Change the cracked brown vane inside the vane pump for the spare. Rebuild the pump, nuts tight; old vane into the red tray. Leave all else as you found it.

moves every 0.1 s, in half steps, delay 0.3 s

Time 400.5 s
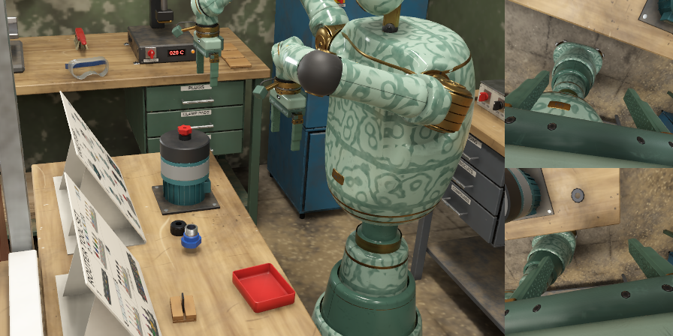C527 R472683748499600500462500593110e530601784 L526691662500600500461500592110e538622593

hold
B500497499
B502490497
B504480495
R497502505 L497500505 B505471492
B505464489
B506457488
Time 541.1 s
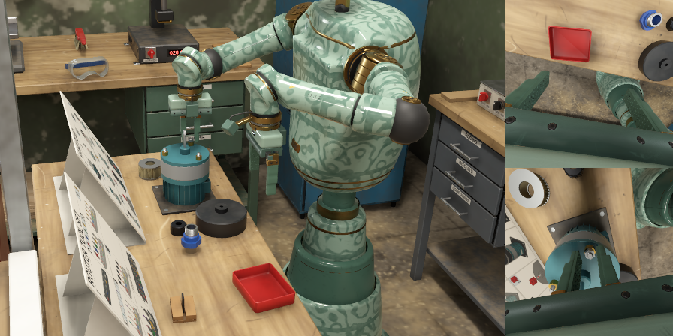C527 R464713705501600500597499522023e473680773 L512688600500600500470500595110e581641580

R500500500500596500500
R500500500500604500500
R501498502500604500500e490474507
R501498502500604500500
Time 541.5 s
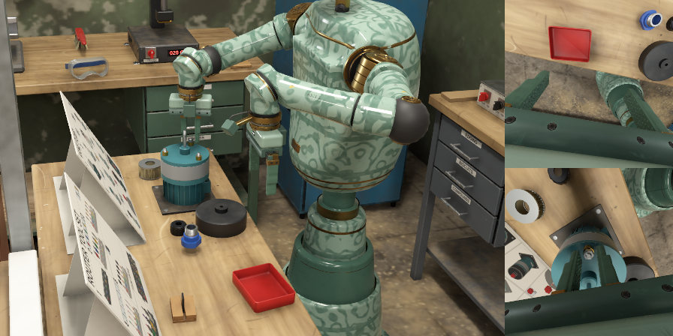C527 R464714705500600500599500489023e472678774 L512688600500600500470500595110e581641580

R501498502500604500500
R501498502500604500500
R502500499500604500500e493476504
R502500499500604500500
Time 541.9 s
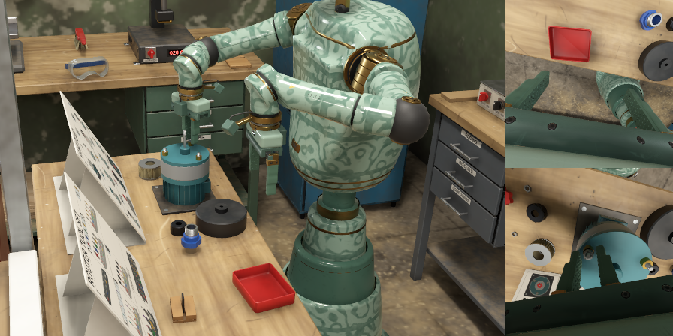C527 R464714705500600500561500421023e470672776 L512688600500600500470500595110e581641580

R501498502500604500500
R501498502500606500500
R501500502499606498500
R500500500499604498500e496478501
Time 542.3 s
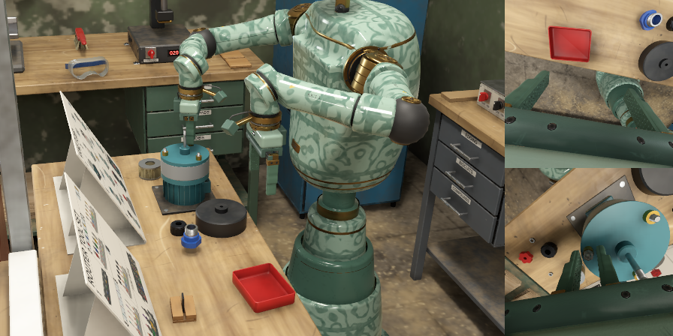C527 R464714705500600500485500401023e468666777 L512688600500600500470500595110e581641580

R500498500500604500500
R502498499500602500500
R502500501500604500500
R502500501500604500500
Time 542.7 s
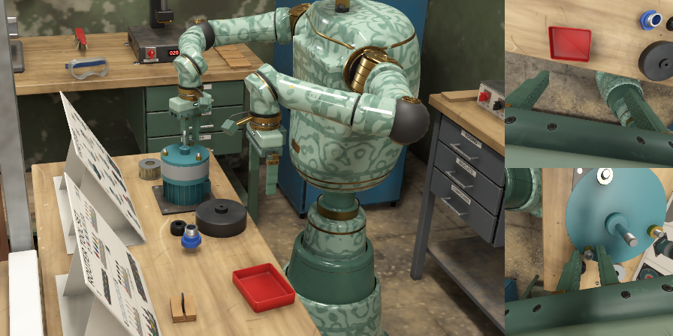C527 R464714705500600500418500443023e467659777 L512688600500600500470500595110e581641580

R500498500500606500500
R500498500499604498500e499478496
R501498502499604498500
R501500502500606500500
